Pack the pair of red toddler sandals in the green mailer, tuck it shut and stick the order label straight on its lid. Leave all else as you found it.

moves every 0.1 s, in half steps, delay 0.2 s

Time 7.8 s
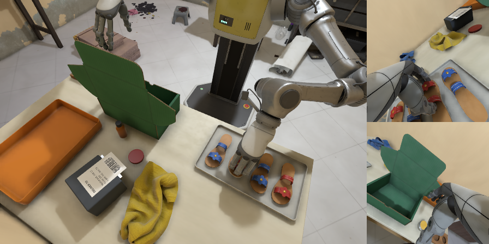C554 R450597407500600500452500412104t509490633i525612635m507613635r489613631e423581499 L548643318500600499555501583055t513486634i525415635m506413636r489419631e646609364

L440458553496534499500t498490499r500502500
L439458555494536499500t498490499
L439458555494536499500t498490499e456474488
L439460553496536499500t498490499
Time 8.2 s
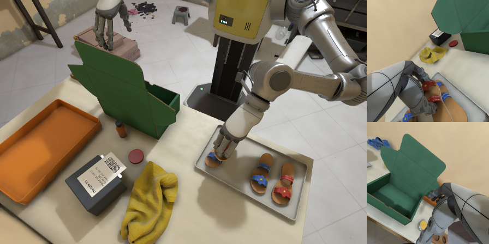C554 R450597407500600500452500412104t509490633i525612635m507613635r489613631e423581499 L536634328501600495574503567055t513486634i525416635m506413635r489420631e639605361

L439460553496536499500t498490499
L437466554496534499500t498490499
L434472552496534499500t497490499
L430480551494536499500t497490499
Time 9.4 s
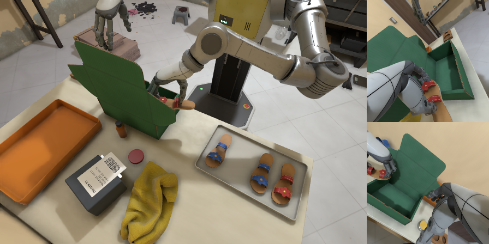C554 R449597407500600500452500412104t509490633i525612635m507613635r489613631e423581499 L490621359496599484600503495055t513486634i525416635m506413635r488420631e602596360

L420504527494534499500t496490499
L427504523496532501500t496490499
L439502518496526501500t496490499
L458500514496518501500t496490499
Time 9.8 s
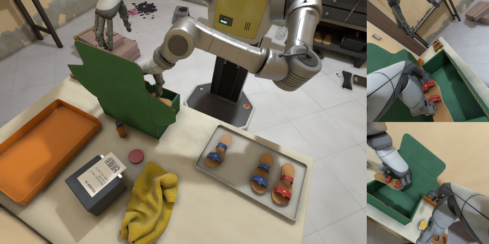C554 R449597407500600500452500412104t509490633i525612635m507613635r489613631e423581499 L472623365493598481595501468055t513486634i525416635m506413635r488420631e584593366

L478500509498512500500t496489498i500508499m500506499r500502499
L493498504t496489498
L500498502499500502500t496490499
L504498501t496490499m500503500
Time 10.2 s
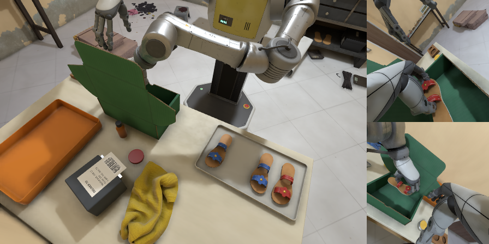C554 R449597407500600500452500412104t509490633i525612635m507613635r489613631e423581499 L461624368490598480588500453051t513484634i525418635m506416635r488421631e572591372

Lt496490499m500502500
Lt496489499
Lt495489499
Lt495490498
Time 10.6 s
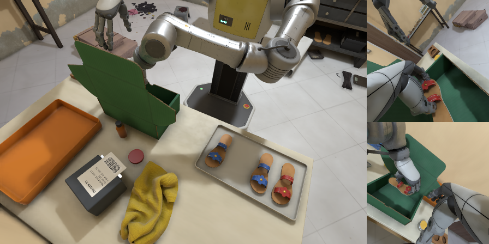C554 R449597407500600500452500412104t509490633i525612635m507613635r489613631e423581499 L461624368489597480588500453050t513484634i526418635m506417635r488421631e573592371

Lt495490498
Lt495490498
Lt495490499
Lt495490499
Lt495490499
L504504499t495490499r501501500
L502516500t495490499
L501536498t495490499
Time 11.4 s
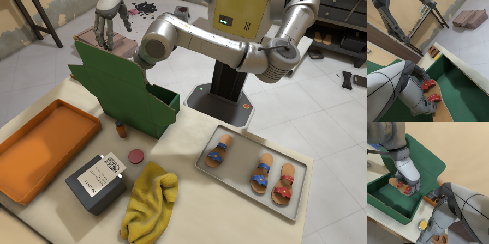C554 R449597407500600500452500412104t509490633i525612635m507613635r489613631e423581499 L461624368489597480588500453049t513483634i526418635m506417635r488421631e573592371

L499558496t495490499i498507499e499528504
L499572494t495490499m500502499
L499574496t495490498
L500566498t495490498
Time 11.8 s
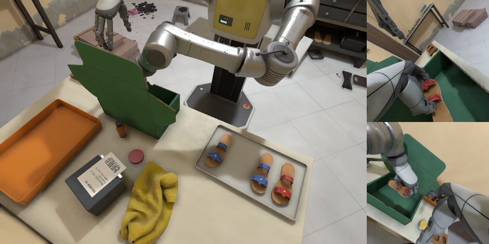C554 R449597407500600500452500412104t509490633i525612635m507613635r489613631e423581499 L460634367489597480588500453049t513483634i526418635m506417635r489420631e573598372

L501550498t495490498
L502534500t495490499
L502518501t495490499
L504508501t495490499
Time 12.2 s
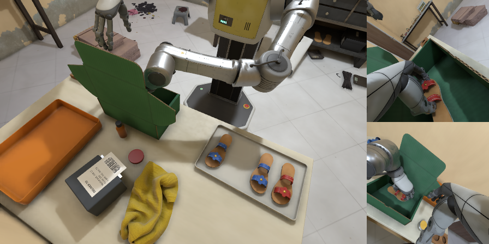C554 R449597407500600500452500412104t509490633i525612635m507613635r489613631e423581499 L460647366489597480589500453049t513483633i525418635m507417635r489420631e573605373

L504500501t495490499
Lt495490499
Lt495490498
Lt495490498
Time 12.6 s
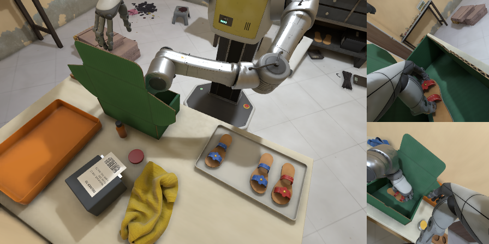C554 R449597407500600500452500412104t509490633i525612635m507613635r489613631e423581499 L460649366489597480588500453049t513483634i525418635m507417635r489420631e573606373

Lt497495500i499504500m500501500r500501500
L502496501t500500501i500500501m500501500r500501500
Li500499500m500499500r500499500
Lt500500499
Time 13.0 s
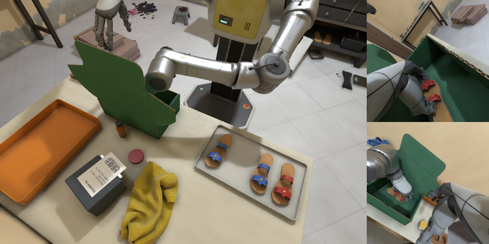C554 R449597407500600500452500412104t509490633i525612635m507613635r489613631e423581499 L460649366489597480589500453051t513485634i525418635m507417635r488420631e573606373

L502496501t500499499i500499499m500499499r500498500
L505490503t500500499i500499500m500499500r500498500
L506478507502500500500t499504500i499495500m500495500r500493500
L509462512505498497500t499508500i499490500m500490499r501485500
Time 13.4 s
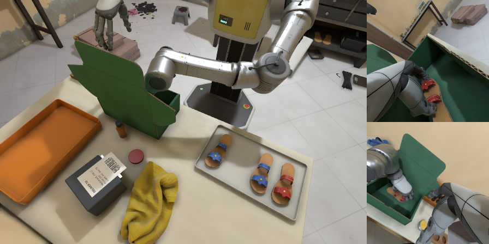C554 R449597407500600500452500412104t509490633i525612635m507613635r489613631e423581499 L460649367489597480588500453055t513486633i526416635m506415635r488419631e573605373

L514442517511492495500t498512500i499485500m500486499r501481500
L520422524517486494500t498511500i499483499m500484499r501482499
L533418519519482492500t498510500i499485499m500487499r500488500
L551426507517480494500t499508500i500492500m500492500r500492500e531460476
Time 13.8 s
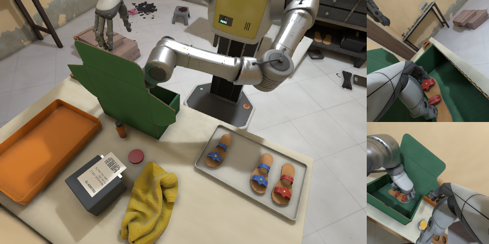C554 R449597407500600500452500412104t509490633i525612635m507613635r489613631e423581499 L462639370492599485590501457077t511496634i525402635m507402635r489402631e573602372

L569440488513476495500i500498501m500497501r500497501e559474470
L586456472508472498500t500502500m500500501e576488466
L596468461504470499500
L601480456502470500500i500501500
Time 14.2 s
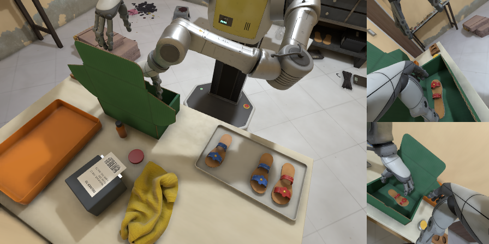C554 R449597407500600500452500412104t509490633i525612635m507613635r489613631e423580499 L476624369498600495597501476097t509505633i525392635m507392635r489392631e587594365

L602488452502470500500
L601494448502470500500
L603498447502470500500
L603502447501470498500
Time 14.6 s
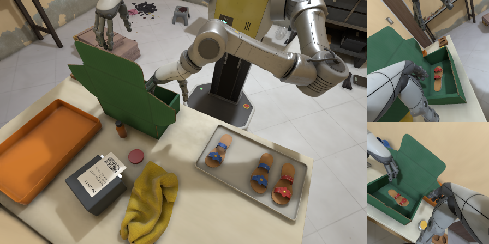C554 R449597407500600500452500412104t509490633i525612635m507613635r489613631e423581499 L497621358498600496600502499096t509505633i524393635m507392635r489392632e608595359

L600502446501470498500
L595504443502470500500
L592508437502470500500
L591510434502470500500e574498509
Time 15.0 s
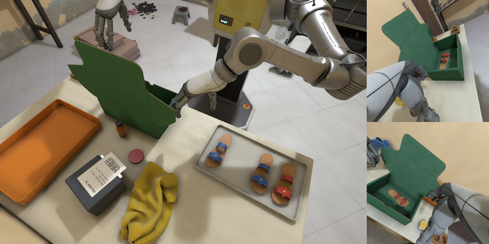C554 R450597407500600500452500412104t509490633i525612635m507613635r489613631e423581499 L519621346499600497598502522096t509505633i524393635m507392635r489392632e629596359

L589512434502470500500e571498512
L587512432500470500500e567498515
L587512432500470498500
L587512432500470498500
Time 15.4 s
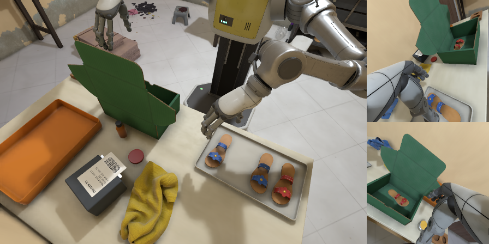C554 R450597407500600500452500412104t509490633i525612635m507613635r489613631e423581499 L538624331499600498590502544096t509505633i524393635m507392635r489392632e646596362

L586512431500470500500
L586512431502470500500
L587512432502470500500
L587510432500470500500
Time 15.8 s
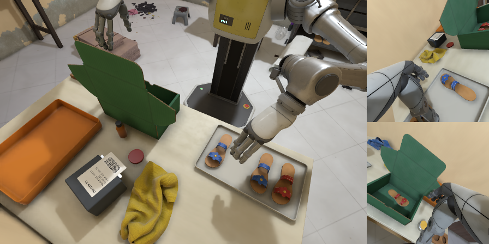C554 R450597407500600500452500412104t509490633i525612635m507613635r489613631e423580499 L555627318500600499579501561096t509505633i524393635m507392635r489392632e655595365

L583514435500470500500
L577516441500474498500
L563518452500478498500
L544520467498484500500
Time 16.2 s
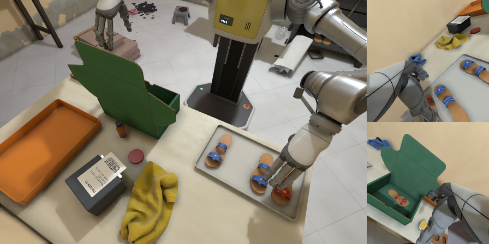C554 R450597407500600500452500412104t509490633i525612635m507613635r489613631e423580499 L573630303500600500564500577096t509505633i524393635m507392635r489392632e664595368

L525520482498490500500
L511514493
L502508500
hold
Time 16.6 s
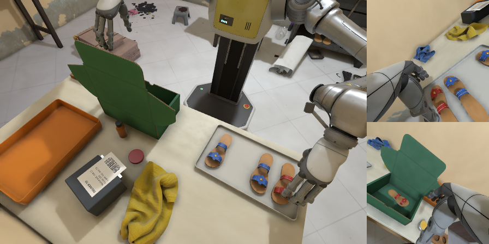C554 R450597407500600500452500412104t509490633i525612635m507613635r489613631e423580499 L582635296499600500555500583096t509505633i524393635m507392635r489392632e667597370

hold
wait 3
L499498502
hold
L499498504
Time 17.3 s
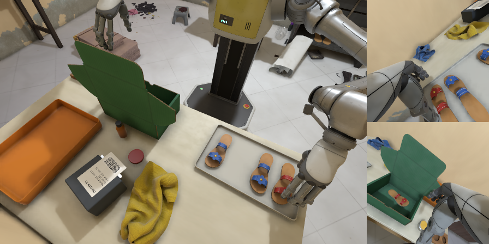C554 R450597407500600500452500412104t509490633i525612635m507613635r489613631e423580499 L582635296500600500556500583096t509505633i524393635m507392635r489392632e667597370

hold
hold
L505508503500496500500t500497500i500502500m500502500r500501500e500500500
L507520504500492500500t501494500i500506500m500505500r500504500
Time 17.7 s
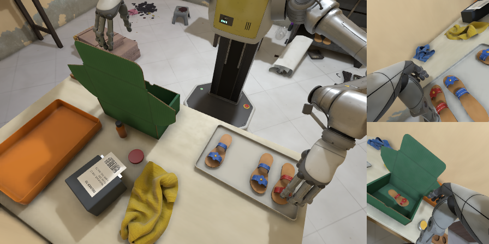C554 R450597407500600500452500412104t509490633i525612635m507613635r489613631e423580499 L581635296500600500556500583096t509505633i524393635m507392635r489392632e667597370

L509532504500492500500t501491500i500508500m500508500r500508500
L507540504500492500500t502490500i500510500m500510500r500510500
L505542503t502490500i500510500m500511500r500511500
L500538502t502490500i500511500m500511500r499511500
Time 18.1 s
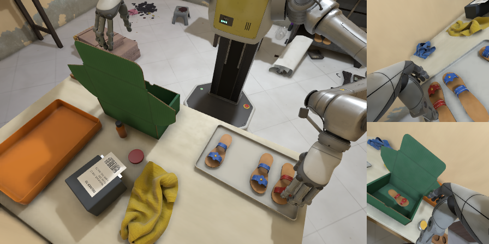C554 R450597407500600500452500412104t509490633i525612635m507613635r489613631e423581499 L583642297500600500550500586079t511496634i524402635m507401635r489400632e668600371

L500530502t502489500i500511500m500511500r499511500
L501520504t502489500i500501500m500507500r500510500
Lt500496500i500502500m500501500r500503500
Lt500493500i499504500m500502500
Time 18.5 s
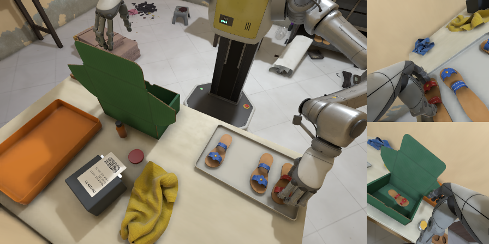C554 R450597407500600500452500412104t509490633i525612635m507613635r489613631e423581499 L583648297499600500550501587063t512489634i525410635m506409635r488413632e668603372

Lt500491500i499508500m500504499
Lt500491500
L500498502t500490499i500508499m500506499r500502500
Lt500490499r500503500
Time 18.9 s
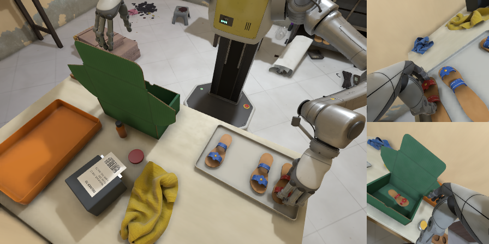C554 R450597407500600500452500412104t509490633i525612635m507613635r489613631e423581499 L583650297500600500550500587058t513485634i525412635m506411635r488414632e668603372

Lt500489499i500508500r500503500
L500496502t500489499i499507500
L500490502t500489499
L499480504t500489499
L486470511500504500500t500489499
L472462521500510500500t499489499
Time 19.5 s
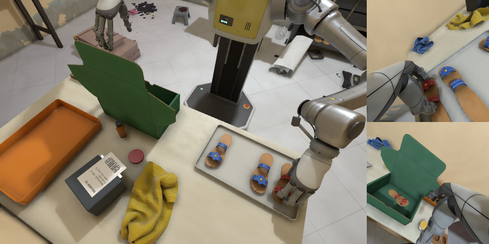C554 R450597407500600500452500412104t509490633i525612635m507613635r489613631e423581499 L583649297500600500550500587056t513485634i525413636m506412635r488417632e668603372

L451460536500520500500t499489499
L433462548500526500500t499490499
L423464557500530500500t499490499
L416468561500532500500t499490499e458490479
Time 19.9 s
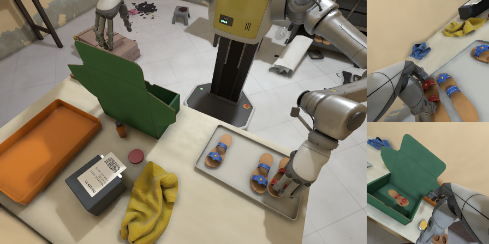C554 R450597407500600500452500412104t509490633i525612635m507613635r489613631e423581499 L577642301500600500557500582056t513484634i525413636m506412635r488417632e667601370

L414470561500532500500t499490499
L416470561500532500500t499490499
L416472563500534500500t499490499
L414470563500534502500t499490499
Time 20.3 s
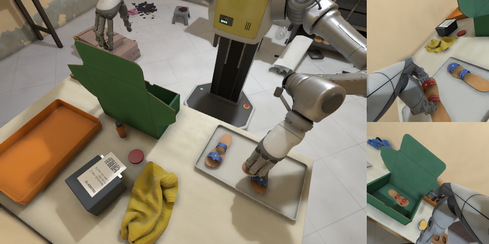C554 R450597407500600500452500412104t509490633i525612635m507613635r489613631e423581499 L556635315500600499576500564055t513484634i525413636m506412635r488417632e656599365

L414470563502532501500t498490499
L416470561502532500500t498490499
L416472561500532500500t498490499
L416472563500532502500t498490499
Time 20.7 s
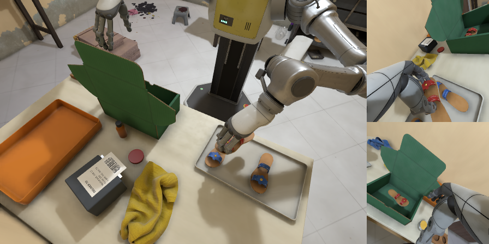C554 R450597407500600500452500412104t509490633i525612635m507613635r489613631e423581499 L540629327500600500589500546055t513484634i525413636m506412635r488417632e646598362

L417474567500534502500t498490499
L419478568500534500500t498490499m501503500e420486492
L420484570500532500500t498490499
L421486574500532502500t498490499
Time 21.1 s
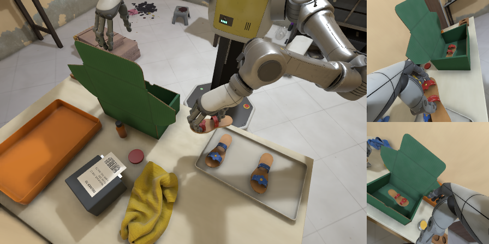C554 R450597407500600500452500412104t509490633i525612635m507613635r489613631e423580499 L519623343500600500598500519055t513484634i525413636m506412635r488417632e626595359

L423492575500532502500t498490498
L425494573500532502500t498490498
L422496570500532502500t497490498
L417498567500532502500t497491499m500504499
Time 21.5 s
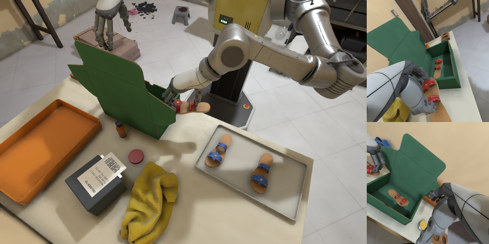C554 R449597407500600500452500412104t509490633i525612635m507613635r489613631e423580499 L501621359501600500600499494055t513484634i525413636m507412635r488417632e608594359

L414502561500532502500t497491499
L412508553500532500500t497491499
L419508548500530500500t497490499
L431506541499526502500t497490499
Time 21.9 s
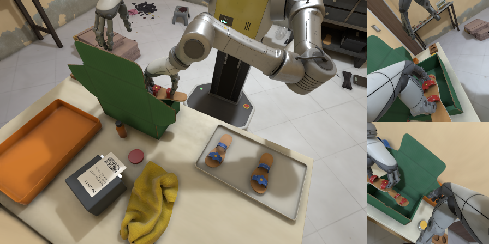C554 R449597407500600500452500412104t509490633i525612635m507613635r489613631e423580499 L484622371500600500596500473055t513484633i525413636m507412635r488417632e592594363

L453504527499518502500t497490499m500503500
L475500516499510502500t497490499
L492498508t497490499
Lt497491499
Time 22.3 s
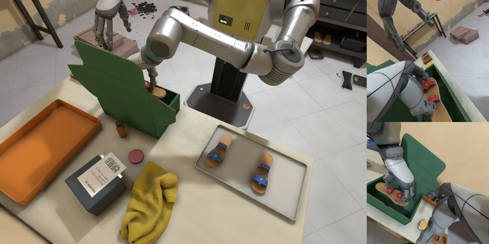C554 R449597407500600500452500412104t509490633i525612635m507613635r489613631e423580499 L468624380501600500589499454055t513484633i525413636m507412635r488417632e573593371

L502498501t497491499
Lt497491499
Lt497491499
Lt497491499
L506498499t497491499
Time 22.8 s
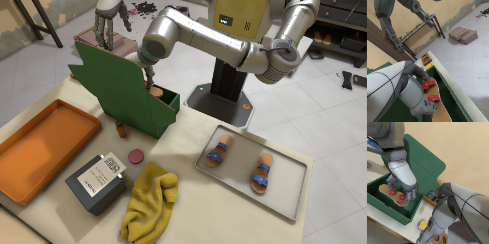C554 R449597407500600500452500412104t509490633i525612635m507613635r489613631e423580499 L467624381500600500588500453055t513484633i525413636m507412635r488417632e573593371

Lt497491499
Lt496491499
Lt496490499
Lt496490499
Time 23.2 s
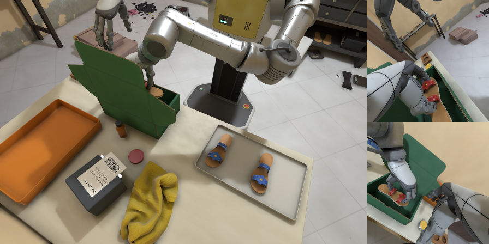C554 R449597407500600500452500412104t509490633i525612635m507613635r489613631e423580499 L467624380500600500588500453055t513484634i525413636m507412635r488417632e573593371

Lt497489499i500508499m500505499r500502500
L504504501t497489499
L504516501t496489498e498504500
L502536501t497488499
L502558500t497488499
L502574500t496489499
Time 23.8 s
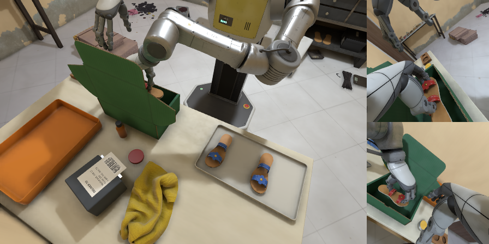C554 R449597407500600500452500412104t509490633i525612635m507613635r489613631e423580499 L467627380500600499588500453054t513484634i526414635m507413635r488419632e574595371

L502576501t496488499
L503566503t497488499
L502552501t497488498
L504532501t496488498
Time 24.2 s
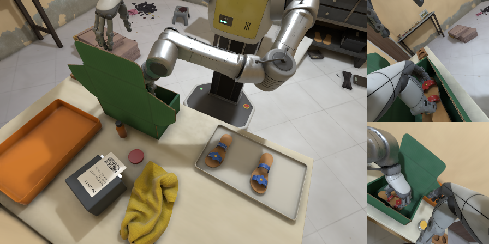C554 R449597407500600500452500412104t509490633i525612635m507613635r489613631e423580499 L467643380500600500588500453054t513484634i526414635m507413635r488419632e575604372

L504516501t496488498
L502510500t496490499m500503500
L502506500t496490498m500502500r501501500
Lt496490498
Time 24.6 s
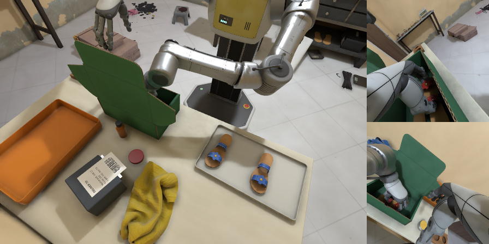C554 R450597407500600500452500412104t509490633i525612635m507613635r489613631e423580499 L467649380499600499588500453052t513483634i526414635m507415635r488419631e575607372

Lt496489498i498507499r501502500
L504504501501500498500t496489498m500501500
Lt496488499
Lt496488499
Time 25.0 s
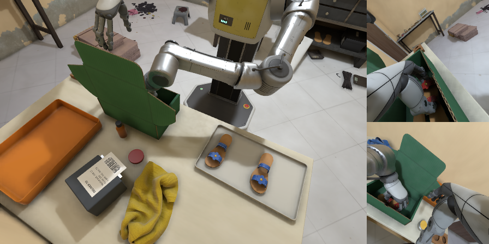C554 R449597407500600500452500412104t509490633i525612635m507613635r489613631e423581499 L467649380499600499588501453053t513484633i526414635m507415635r488419631e575608372

R500498500t500503501i500497501m500497500r500497500 L504502501t498494500i499504500r500501500
R498498500t501507501i500493501m500493500r500493500 Lt500499500i500501500m500501500r500501500
R492496500497500497500t501509500i500490500m500490500r500490500 L502500501t500500499i500499500m500499500r500499500
R485494497497500495500t502510500i500490499m500489500r500489500
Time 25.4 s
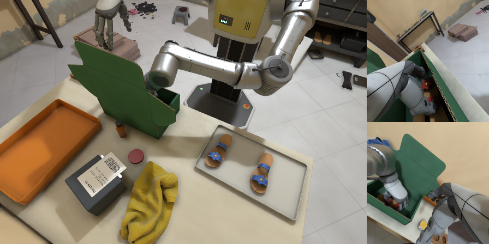C554 R449597407500600500452500412103t509491634i525611635m507611635r489611631e423581499 L467649380499600500588501453055t513485634i526414635m507415635r488419631e575608372

R479492499497500495500t502509500i500491499m500489500r500490500 L502498501t500499500i500499500m500498500r500498500
R477492497496502493500t502510500i500491500m500489500r500490500 L504492501t500500501m500498500r500498500
R472492496496502493500t502510500i500490500m500489500r500490500 L504480501t499504500i499495500m500494500r500493500
R472490496494500493500t502510500i500490500m500489500r500489500 L502464501500496500500t499506500i499493500m500492500r501488500
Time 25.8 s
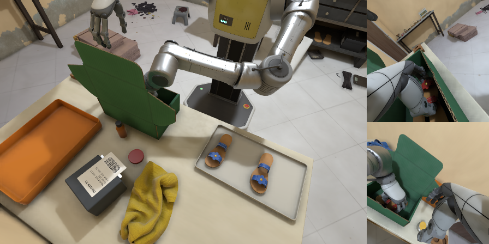C554 R445596406504600498452500412077t511504634i525597635m506597635r489598631e423581502 L467649380500600500588500453058t513487633i527412635m507414635r488418631e575607372

R473490498494500493500t502510500i500490500m500490500r500489500 L502444501500492500500i498494500m500492500r501488500
R473492498494502491500t502510500i500489500m500490500r500489500 L504424501500488500500t500502500i499498500m499497500r501494500e500456492
R473492498494502493500t501509500i500495500m500495500r500495500 L504414499500484502500i500501500e500448490
R475490498494500493500t500502500i500495500m500496500r500496500 L503412497503478503500m500502500
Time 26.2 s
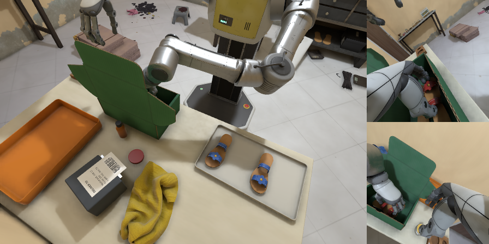C554 R440595405510599495452500412054t513515634i525586635m506585635r489586631e422582504 L467642380500600500590500456070t512492633i525405635m507406635r489407631e575604371

R475492498496500493500t500502500 L506416492503472505500i500501500
R472492496496502493500t500502500 L508422492506468507500
R472492496494500493500t501512498i500493499m500496499 L508428490506466509500
R472492496494500493500t500501500i501500500m500499500 L510432489506466509500
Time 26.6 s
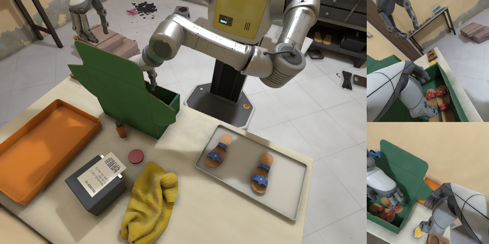C554 R432594404517598491451500413040t514522634i525578635m506578635r489579631e422584507 L467622379497600501596504474070t512492633i525406635m507406635r489405631e579592368

R473492498494502491500i500502500m500501500 L510432489506466509500
R473492498496502491500 L508432490504466509500
R474492494496500493500m500501500 L508432490504466509500
R477492489494500493500 L510432489506466509500
